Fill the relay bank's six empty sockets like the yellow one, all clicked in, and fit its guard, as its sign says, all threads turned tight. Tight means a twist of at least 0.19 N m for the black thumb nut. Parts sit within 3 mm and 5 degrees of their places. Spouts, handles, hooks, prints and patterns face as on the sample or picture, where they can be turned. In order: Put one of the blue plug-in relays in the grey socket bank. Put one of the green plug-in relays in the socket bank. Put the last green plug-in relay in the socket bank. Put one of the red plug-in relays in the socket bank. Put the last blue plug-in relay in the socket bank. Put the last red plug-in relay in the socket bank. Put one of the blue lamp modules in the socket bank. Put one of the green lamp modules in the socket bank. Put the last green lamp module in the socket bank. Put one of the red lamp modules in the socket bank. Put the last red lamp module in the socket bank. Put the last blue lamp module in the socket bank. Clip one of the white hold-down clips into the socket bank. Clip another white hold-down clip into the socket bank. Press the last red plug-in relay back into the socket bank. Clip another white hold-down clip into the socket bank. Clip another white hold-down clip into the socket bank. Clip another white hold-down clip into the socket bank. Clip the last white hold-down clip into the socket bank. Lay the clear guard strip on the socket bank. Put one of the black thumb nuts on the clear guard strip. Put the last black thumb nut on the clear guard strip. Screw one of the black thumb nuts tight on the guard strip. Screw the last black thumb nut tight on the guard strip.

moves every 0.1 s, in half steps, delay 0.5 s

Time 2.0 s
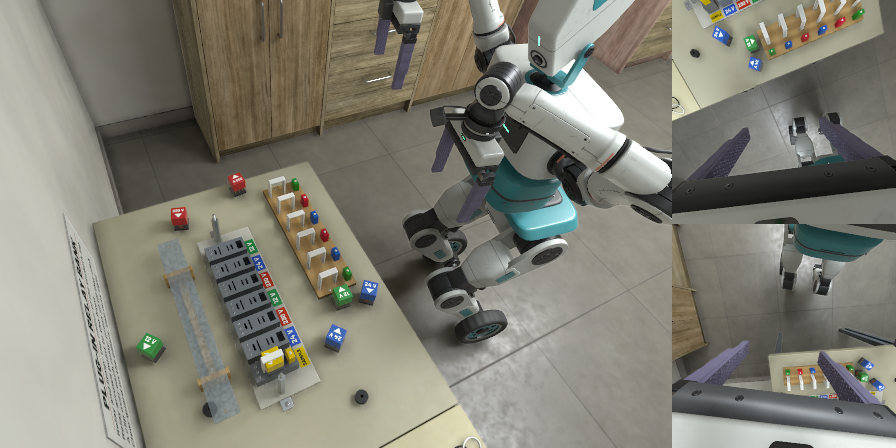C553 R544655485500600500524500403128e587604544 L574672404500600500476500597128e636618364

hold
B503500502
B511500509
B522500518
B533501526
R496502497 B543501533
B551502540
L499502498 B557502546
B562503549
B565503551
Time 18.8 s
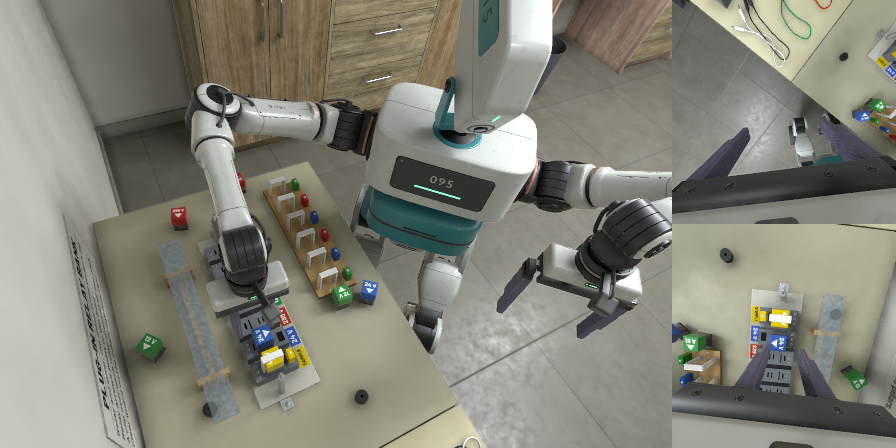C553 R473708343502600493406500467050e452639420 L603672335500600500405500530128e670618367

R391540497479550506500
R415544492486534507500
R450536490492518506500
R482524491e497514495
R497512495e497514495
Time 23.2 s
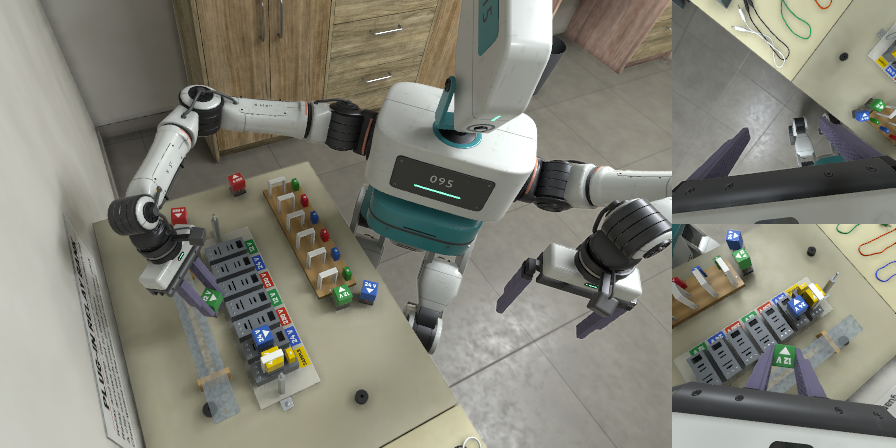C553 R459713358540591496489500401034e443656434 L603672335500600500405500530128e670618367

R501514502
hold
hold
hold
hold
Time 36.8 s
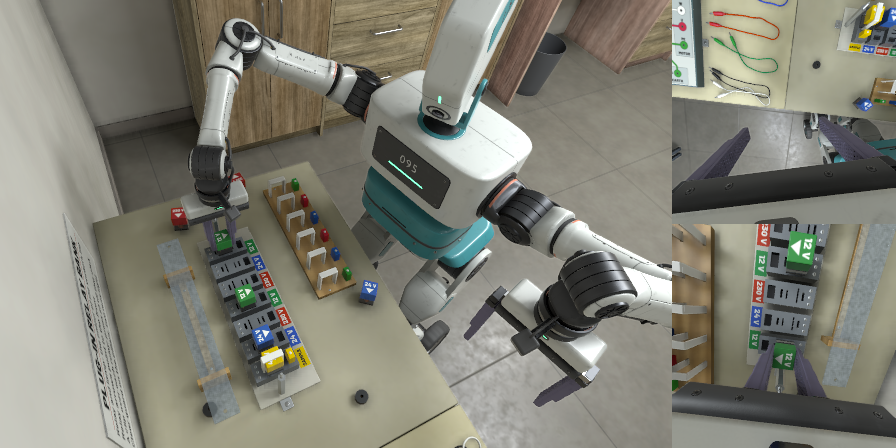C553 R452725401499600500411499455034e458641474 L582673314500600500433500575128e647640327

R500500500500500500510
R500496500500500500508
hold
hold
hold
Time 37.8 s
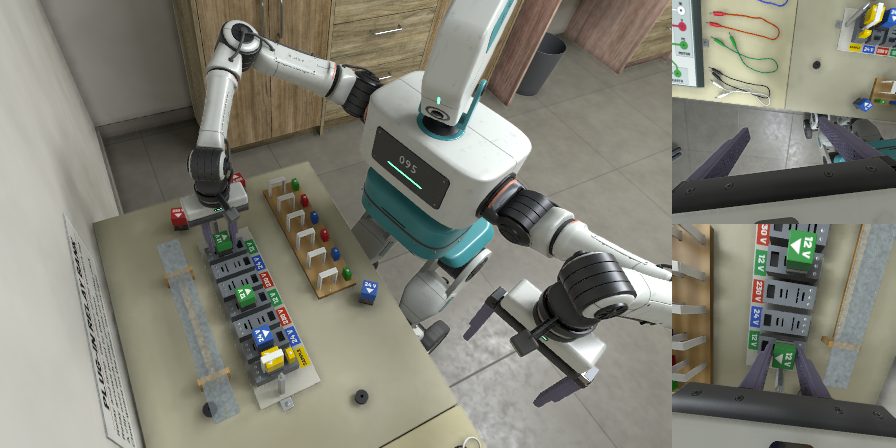C553 R452725401500600500411500455042e458641474 L582673314500600500433500575128e647640327

R485418510500504500500e513468516
R469414523500508500500e514468522
R438438545500516500500e506488535
R409474564500522500500e498508544
R398508572502526499500e492522542
R403532570502526499500e490528534
R428558552500520500500e486540525
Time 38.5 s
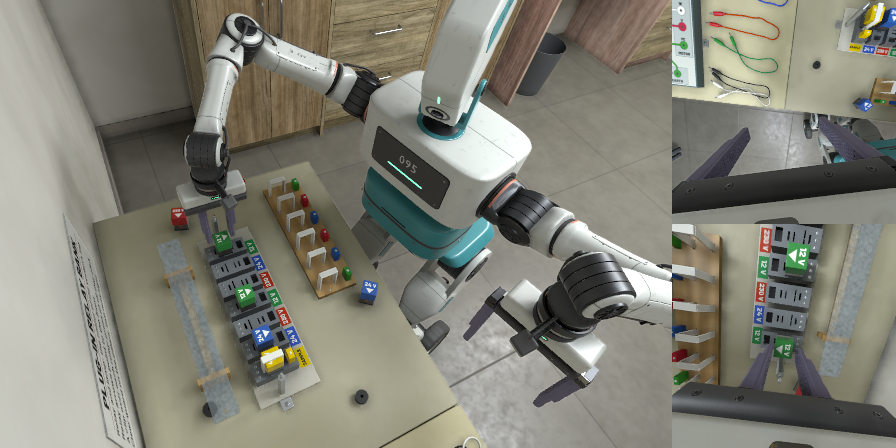C553 R448710403500600500409500458042e460635478 L582673314500600500433500575128e647640327

R454570533501512502500e486548521
R477556516501506502500e490532507
R493530504e496512502
R500512500
hold
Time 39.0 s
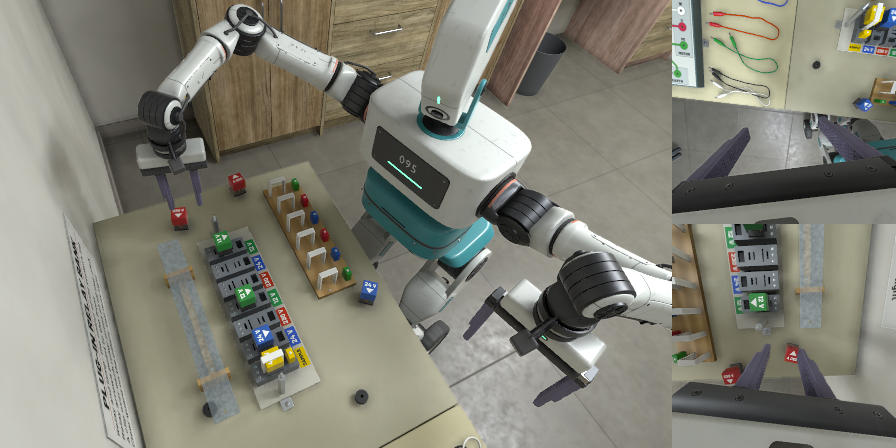C553 R426711419501600500403501477050e458642488 L582673314500600500433500575128e647640327

hold
hold
hold
hold
R500526500
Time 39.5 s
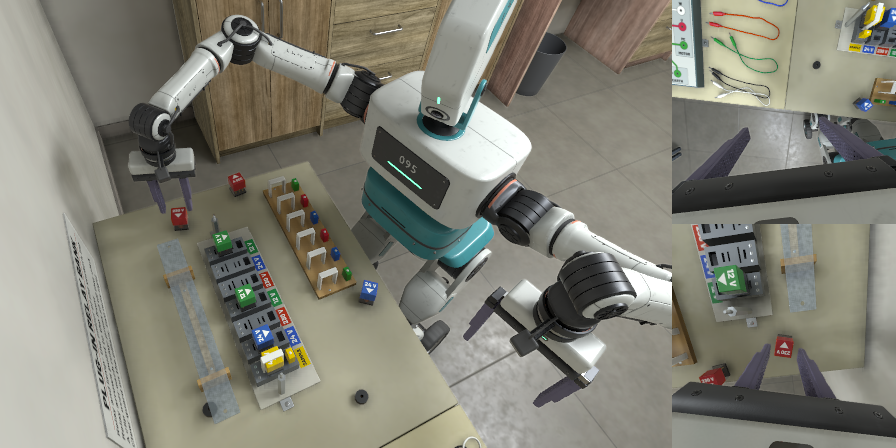C553 R422721422500600500402500481050e456646489 L582673314500600500433500575128e647640327

R500552500
R500556500
R500542500
R502522499
hold
R500500500
R500500500500500500474
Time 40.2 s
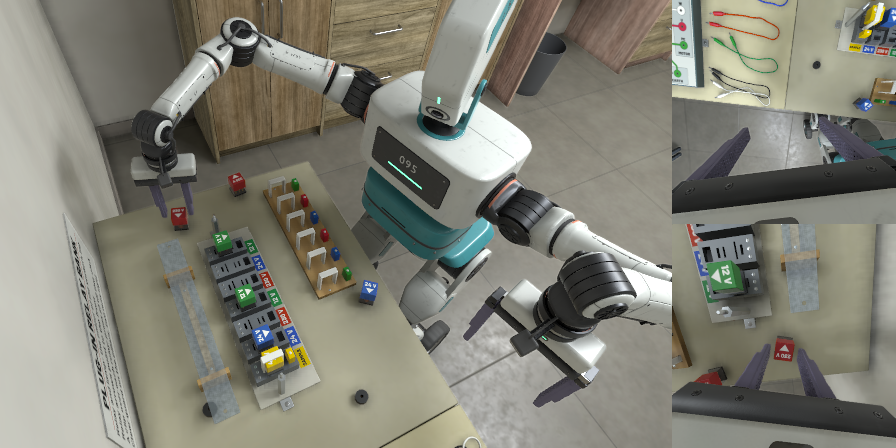C553 R422729422500600500402500481050e455649488 L582673314500600500433500575128e647640327

hold
hold
hold
hold
hold
hold
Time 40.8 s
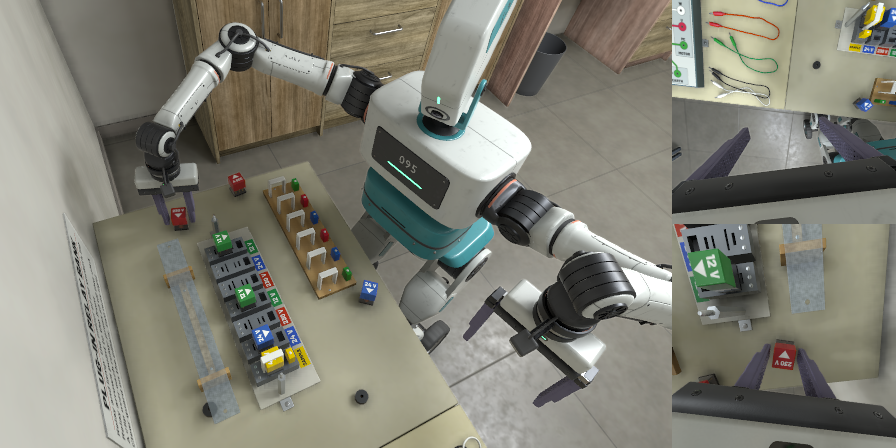C553 R422732422500600500402500481050e455650488 L582673314500600500433500575128e647640327

hold
R502474499
R507444492500494500500
R523422470500476500500
R542416445500456500500
R557428426500444500500e509460448
R568444414500438500500
R573454409500434500500
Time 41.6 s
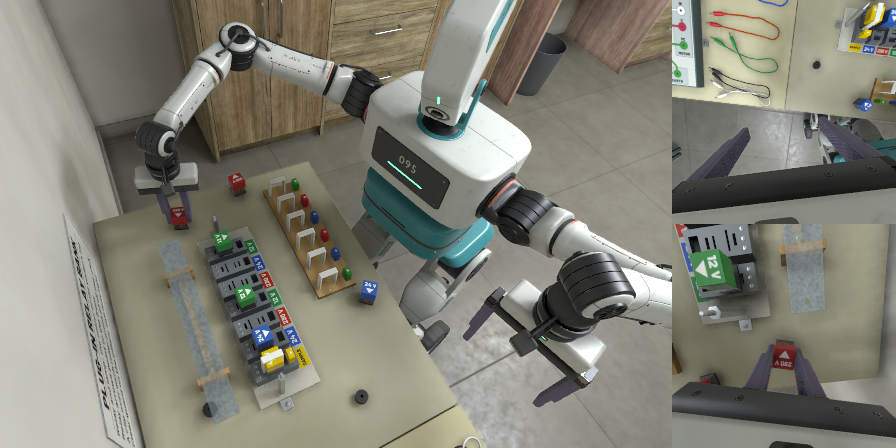C553 R422729422500600500402500480034e456648488 L582673314500600500433500575128e647640327

R572456407500434500500
R572456407500436500500
R572456407500436500500
R572456407500434500500
R572456407499434498500e541484412
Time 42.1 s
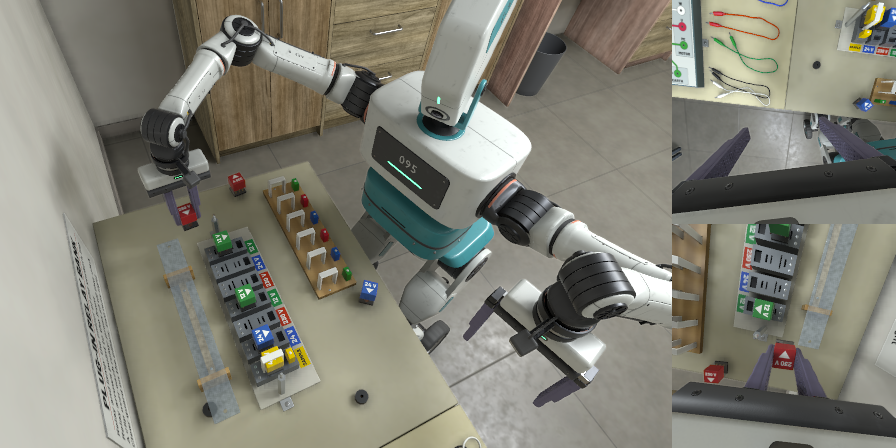C553 R436710404500600500422500438034e458640474 L582673314500600500433500575128e647640327

R572456407499436498500
R569460411498436501500
R561490422498442501500
R550526434500448500500
R535570453500450500500
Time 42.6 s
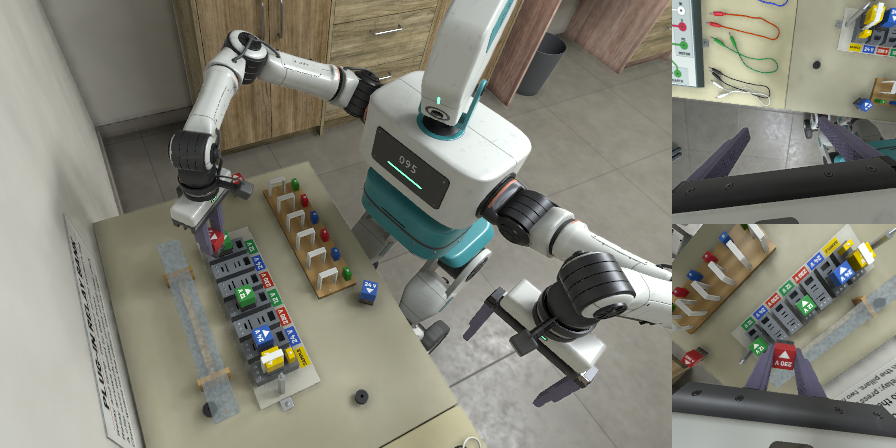C553 R458696376500600500480500402034e466636450 L582673314500600500433500575128e647640327

R523604470498454501500
R512610485497470499500
R504596494
R501564497e491522500
R500534500
